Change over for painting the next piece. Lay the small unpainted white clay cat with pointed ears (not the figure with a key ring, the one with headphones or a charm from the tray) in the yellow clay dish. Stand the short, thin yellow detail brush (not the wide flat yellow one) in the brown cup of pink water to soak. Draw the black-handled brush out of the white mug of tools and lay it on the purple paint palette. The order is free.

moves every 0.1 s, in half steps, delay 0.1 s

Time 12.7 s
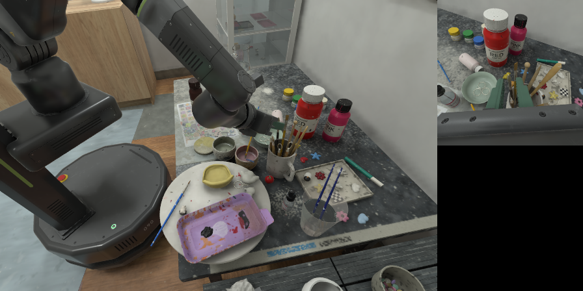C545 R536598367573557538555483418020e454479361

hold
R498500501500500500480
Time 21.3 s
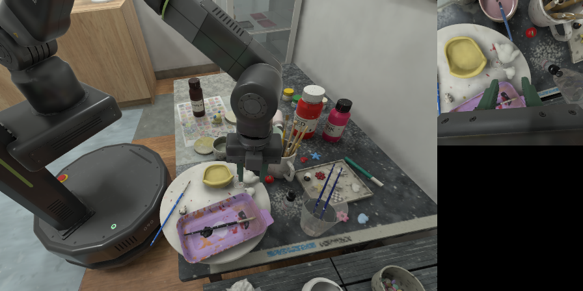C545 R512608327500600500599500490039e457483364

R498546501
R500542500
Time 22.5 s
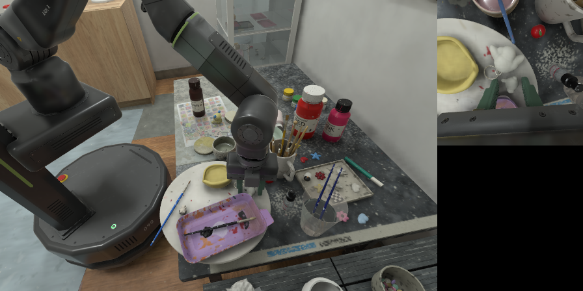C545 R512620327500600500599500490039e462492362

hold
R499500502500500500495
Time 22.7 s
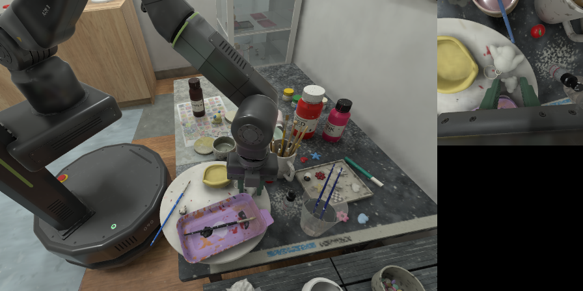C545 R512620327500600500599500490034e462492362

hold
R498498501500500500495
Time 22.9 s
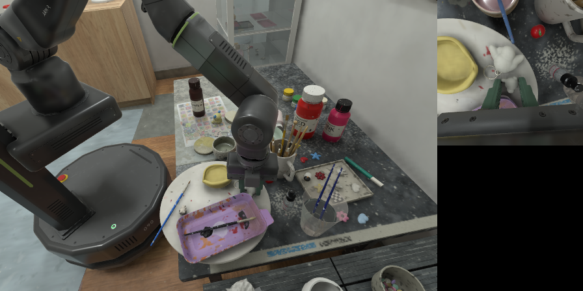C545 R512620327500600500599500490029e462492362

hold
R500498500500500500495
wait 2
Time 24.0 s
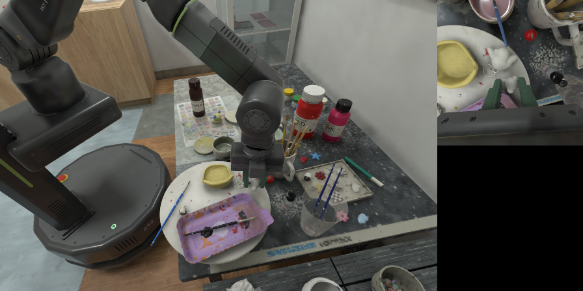C545 R514611329500600500599500490029e459486365

R449460527
R426482540
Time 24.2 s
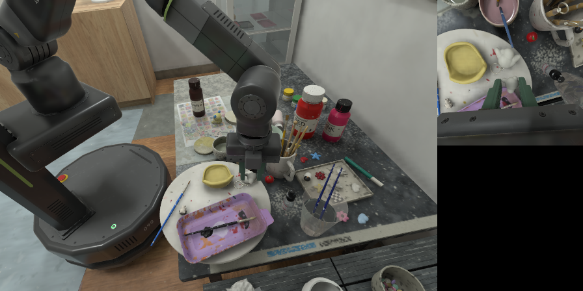C545 R509606331500600500599500490029e456480366

R415496545
R421498543
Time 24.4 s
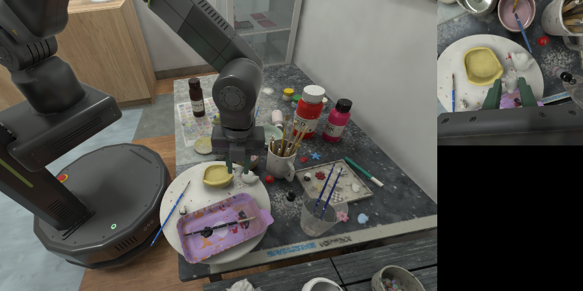C545 R500606336500600500599500490029e453474368

R440500531
R462500519
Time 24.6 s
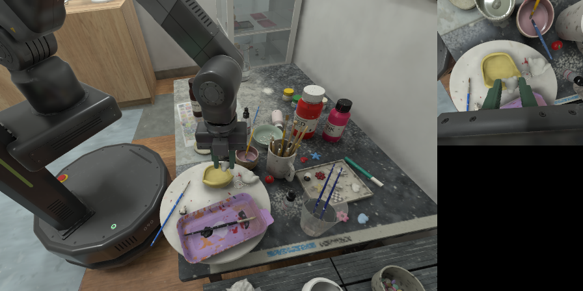C545 R493606340500600500599500490029e450471370

R482500509
hold
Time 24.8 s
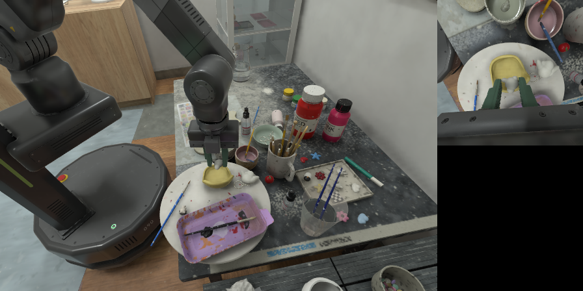C545 R491606341500600500599500490029e450470370

hold
hold
R498508501
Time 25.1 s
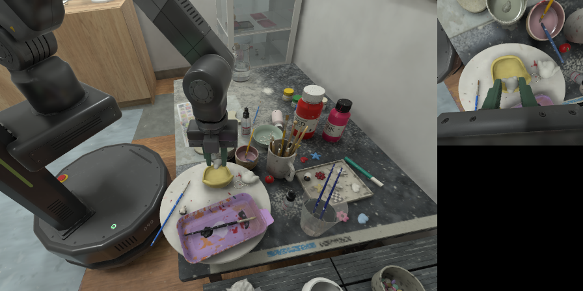C545 R491606341500600500599500490029e450470370

R498520499
R496538499
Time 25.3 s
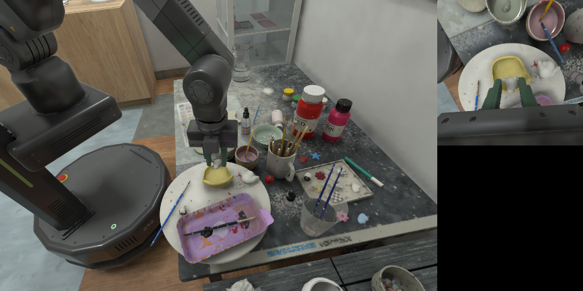C545 R491607341500600500599500490029e451471370

R494550500
R496546499
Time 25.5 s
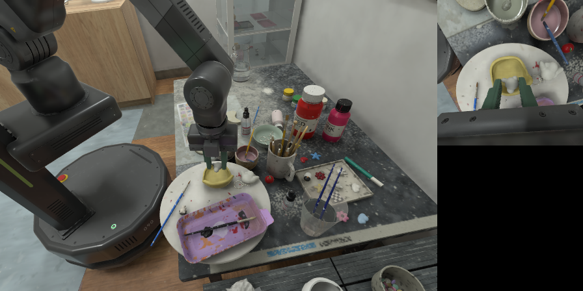C545 R491612341500600500599500490029e453475369

R498534499
R498522501
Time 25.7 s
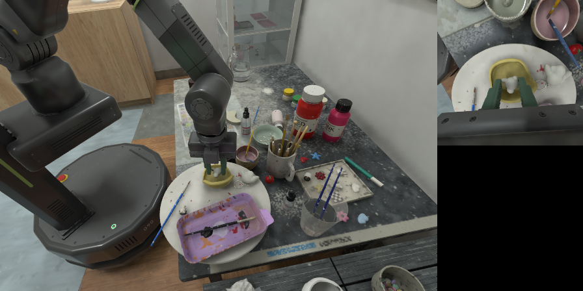C545 R490617340500600500599500490029e455478368

R498514501500500500510
R500504500500500500507
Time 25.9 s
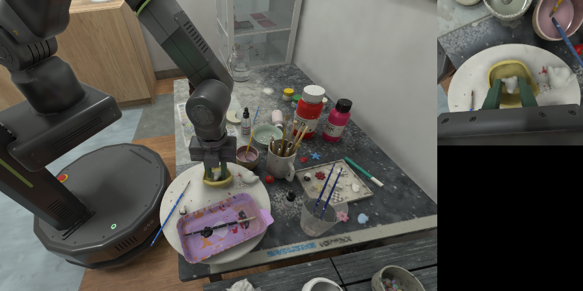C545 R490619340500600500599500490029e456479368

R500500500
hold
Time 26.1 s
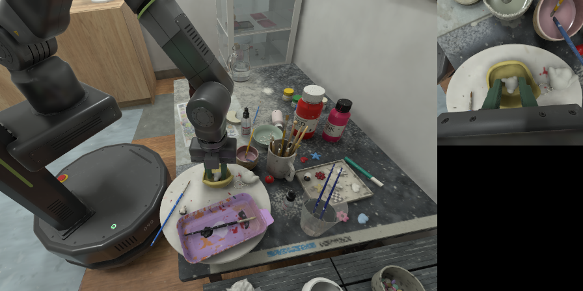C545 R490619340500600500599500490029e456479368

hold
hold
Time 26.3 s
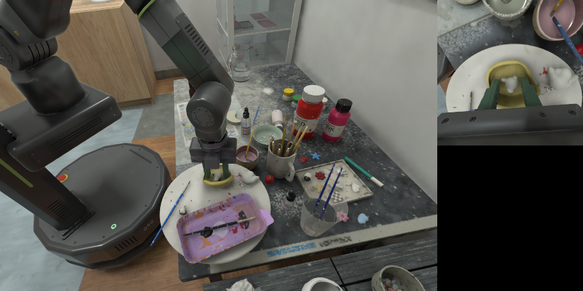C545 R490619340500600500599500490036e456479368

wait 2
R498486501
R498468501
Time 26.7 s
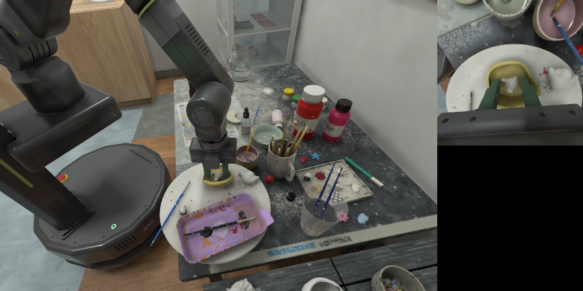C545 R490619340500600500599500490036e456478368

R500444500
R500424500500500500540
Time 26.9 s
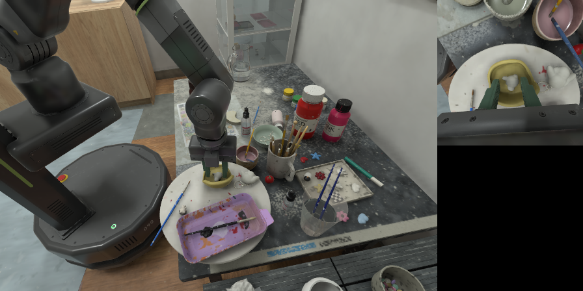C545 R490615340500600500599500490036e453474369

R501410502500500500540
R499404502500500500540
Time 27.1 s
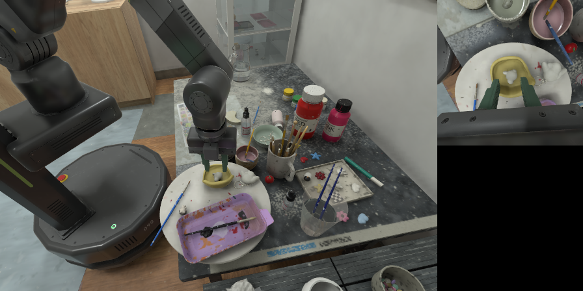C545 R490606340500600500599500490037e448468370

R498404501500500500540
R498410501500500500540
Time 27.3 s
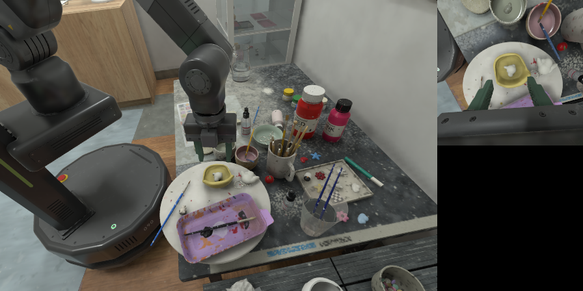C545 R490596341500600500599500490076e443462372

R500432500
R500458500
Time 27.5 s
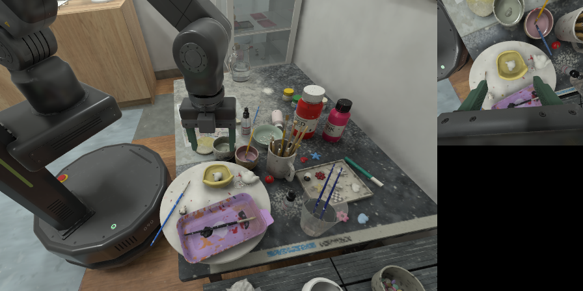C545 R490587341500600500599500490101e438457374

R500480500
hold
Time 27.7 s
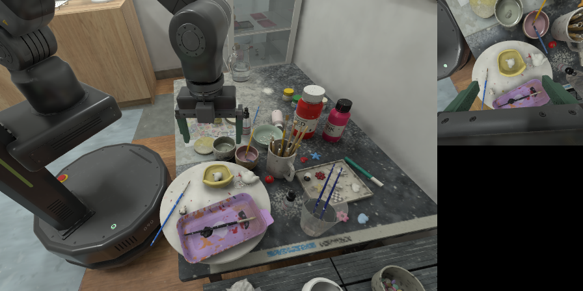C545 R490583340500600500599500490110e437456374

hold
hold
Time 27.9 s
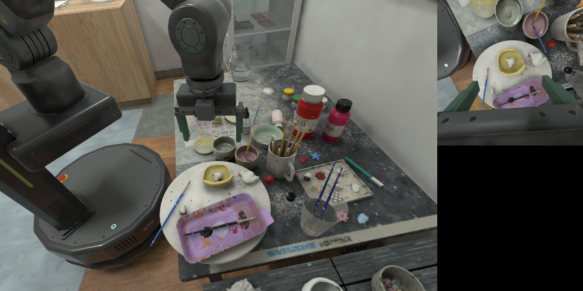C545 R490583340500600500599500490110e437456374

hold
hold
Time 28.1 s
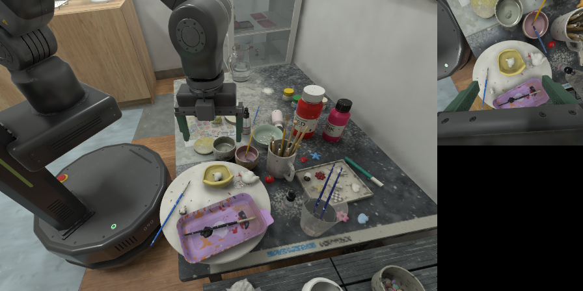C545 R490583340500600500599500490110e437456374

hold
hold
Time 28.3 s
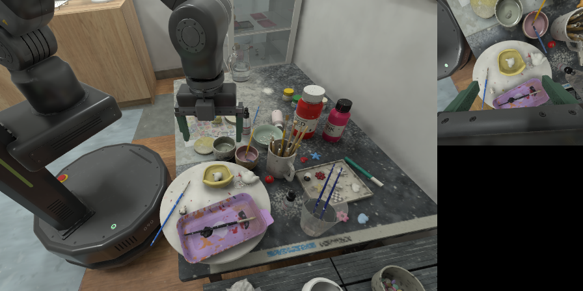C545 R490583340500600500599500490110e437456374

hold
hold
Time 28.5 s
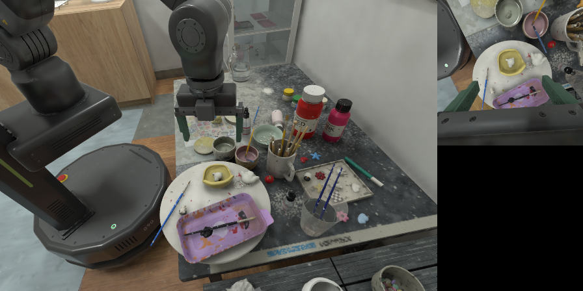C545 R490583340500600500599500490110e437456374

done
